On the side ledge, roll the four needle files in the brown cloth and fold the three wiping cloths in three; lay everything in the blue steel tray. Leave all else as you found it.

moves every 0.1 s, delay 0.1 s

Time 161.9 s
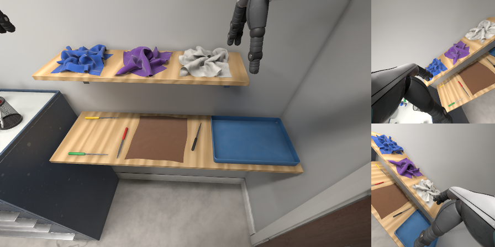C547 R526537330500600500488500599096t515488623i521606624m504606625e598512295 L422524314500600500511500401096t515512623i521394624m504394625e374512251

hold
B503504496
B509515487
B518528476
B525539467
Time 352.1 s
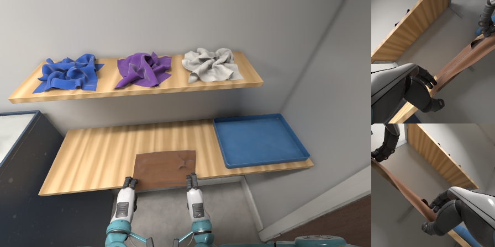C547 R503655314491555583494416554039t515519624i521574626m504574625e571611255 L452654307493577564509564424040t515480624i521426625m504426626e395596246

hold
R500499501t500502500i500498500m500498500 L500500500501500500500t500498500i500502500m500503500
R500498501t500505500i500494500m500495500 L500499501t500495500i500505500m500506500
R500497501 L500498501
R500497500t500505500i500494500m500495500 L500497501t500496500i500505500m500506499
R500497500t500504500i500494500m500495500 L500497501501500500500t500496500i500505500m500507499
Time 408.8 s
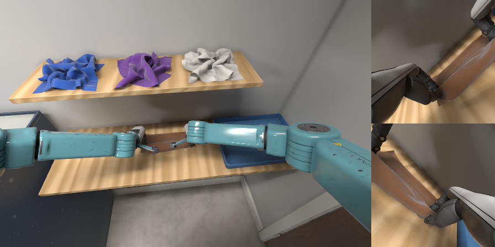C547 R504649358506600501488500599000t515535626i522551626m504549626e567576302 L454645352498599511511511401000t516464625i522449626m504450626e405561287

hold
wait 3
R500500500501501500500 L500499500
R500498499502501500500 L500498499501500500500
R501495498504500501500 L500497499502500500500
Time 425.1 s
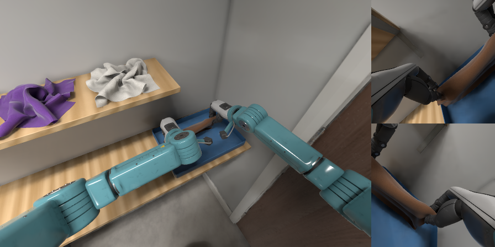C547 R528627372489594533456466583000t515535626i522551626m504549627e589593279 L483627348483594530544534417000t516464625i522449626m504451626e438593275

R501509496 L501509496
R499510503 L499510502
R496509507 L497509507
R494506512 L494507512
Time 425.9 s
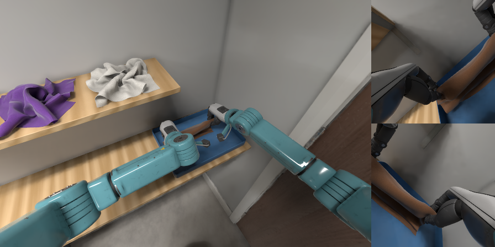C547 R526633375489594533456466583000t515535626i522551626m504549627e585594281 L481632352483594530544534417000t516464625i522449626m504451626e439594275

R495507513 L494507513
R495506510 L495506511
R497504507 L497505508
R499502504
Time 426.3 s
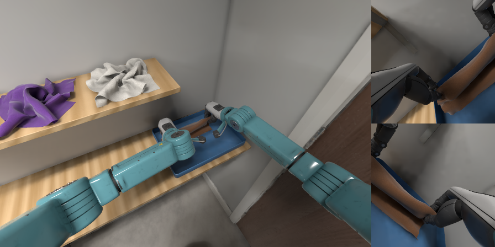C547 R523636381488594533456466583000t515535626i522551626m504549627e580593285 L478635357483594530544534417000t516464625i522449626m504451626e440593276

hold
hold
R500500500
hold
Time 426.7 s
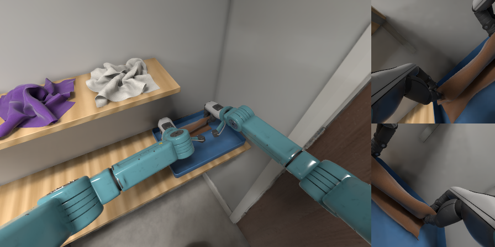C547 R523636382488594533456466583000t515535626i522551626m504549627e579593286 L478636358483594530544534417000t516464625i522449626m504451626e440592276

hold
hold
R499502502 L499502503
R497504505 L497504506
R496506509 L496506509501500500500
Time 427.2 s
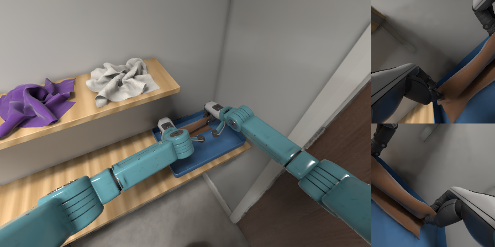C547 R523637382489594533456466583000t515535626i522551626m504549627e579593286 L478636358483594530544534417000t516464625i522449626m504451626e440592277

R495508511501500500500 L496507510e502495505
R495508512 L496508511501500500500e502492508
R495508512501500501500 L495508512e502490509
R496508512 L495509513501500500500e504490509
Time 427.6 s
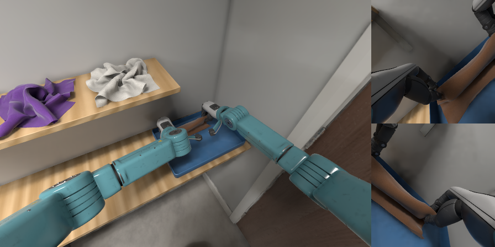C547 R521640387488593534456465582000t515535626i522551626m504549627e574591289 L476640363483593531544535418000t516464625i522449626m504451626e441590279

R495509513501500501500 L495508513502500501500e506489509
R495509514502500501500 L495508514e508489508
R495509513503500501500 L496508513502500501500e511490506
R498507509503500501500 L497507509503500501500e510495503
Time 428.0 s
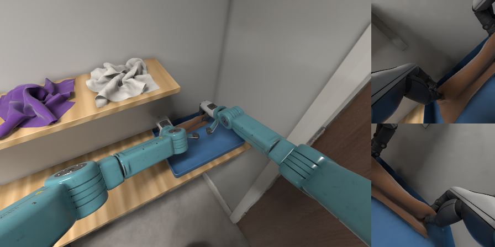C547 R519644393487592536456462582000t515535626i522551626m504549627e567588294 L474643369482593533544538419000t516464625i522449626m504451626e444586282

R500505504504500502500 L499505504504500502500
R501504500505500503500 L501505500505500503500
R501505497506500503500 L501504497507500503500
R502503497507500504500 L502503497507500503500
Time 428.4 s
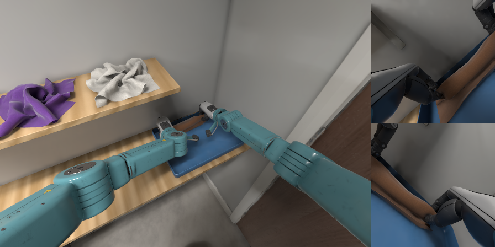C547 R518646394484590541457456579000t515535626i522551626m504549627e564587296 L473645371479590539543544421000t516464625i522449626m504451626e448585282

R501502497507500504500 L501502497507500504500
R502501497507500504500 L502502496507500504500
R502502496507500503500 L502502496507500504500
R502501496506500503500 L502501496505500503500
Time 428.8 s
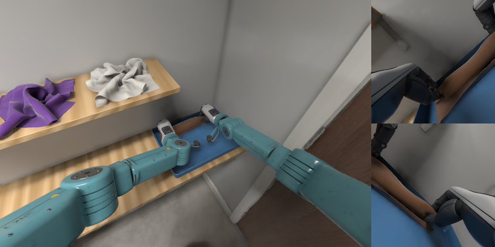C547 R519646394479585549460447575000t515536626i522551626m504549627e566590293 L474646370475585547540553426000t516464625i522449626m504451626e451587280

R501501497504500502500 L501501497503500502500
L501501499502500501500
hold
L500500500
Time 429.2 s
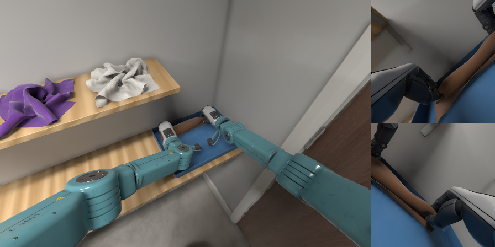C547 R519646393477581554461441571000t515536626i522551626m504549627e566592291 L474646369472581552538559429000t516464625i522449626m504451626e453588279

hold
hold
R500500500t503530487
R500499500499500500500t502521491i498489495m501496496 L500499500499500500500t502480492i498511495m500503497
Rt500503497i499506499m500510498 Lt500498498i499492501m500489500
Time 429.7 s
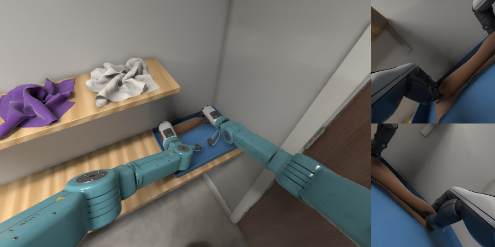C547 R519646393477581554461441571000t515536626i522551626m504549627e566592291 L474646369472581552538559429000t516464625i522449626m504451626e453588279

R500499500t500490499i500517500m500516500 L499499500499500499500t500511499i499483500m500485500
R501498500499500499500t500486499i499519500m500520500 L500498500499500499500t500515500i499481500m501481500
Rt500485501i499516500m500515500 L500498501499500499500t499515501i500485499
R500498501498500499500t500493500i499506499m500507499 L500498500499500499500t500507500i500494499
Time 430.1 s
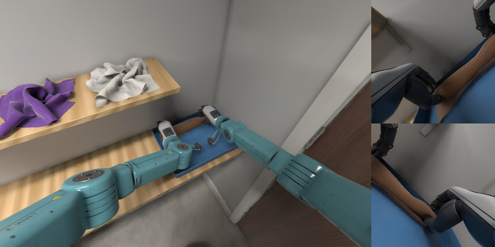C547 R519646393478582553461443572024t515528624i522567626m504567626e567592290 L474645369473582550539557428025t515473624i521433626m504434626e451588279

Ri500501500 L499499500498500499500m500498500
R501499501498500499500t500497500i500499500m500499500 L498499500
L498498500498500499500
R503498501498500499500t500497501 L498498499498500499500
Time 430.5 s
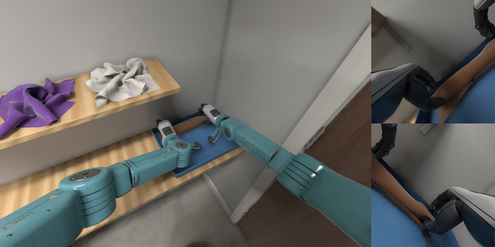C547 R520645393479583551460445574032t515524624i521570625m504571625e567592290 L474645369474583549540555427032t515477624i521430625m505429626e450587280

R503497501498500499500t500499501 L497497498498500499500
R504495502498500499500 L497496497498500499500
R504495501498500499500t500501500 L496495497497500499500
R505493499497500499500t500501500 L498493496497500499500
